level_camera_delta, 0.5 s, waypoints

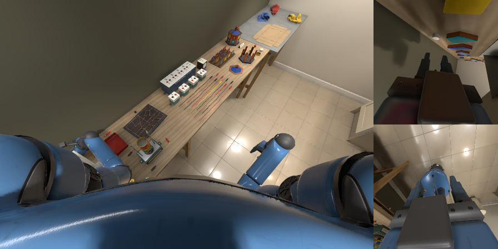R 429 741 200, 0 100 0, 73 0 -68, 69. L -709 768 221, -79 57 -23, 28 0 -96, 30. Base. Camera 840, 0 87 48, 100 0 0

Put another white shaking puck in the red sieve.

L483514501500511505500 B500500500
